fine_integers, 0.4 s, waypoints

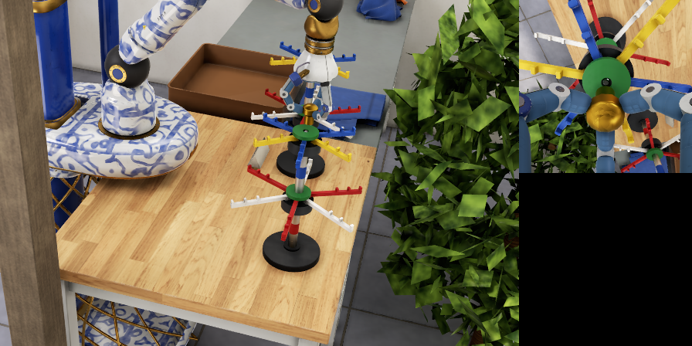R 559 -166 384, -1 -1 -100, -69 72 0, 28, tips 0 -23 132, 19 11 132, -17 10 132. Base. Camera 773 -1548 1132, -19 82 -55, 96 27 7
55897,-16571,38369,11722,-29068,65,2760,0,-2281,13166,1943,1116,13222,-1747,1009,13192,0,0,0

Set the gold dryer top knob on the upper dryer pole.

55624,-17111,37834,12725,-28549,74,1288,0,-1613,12796,841,516,12526,-761,676,12682,5,2,0
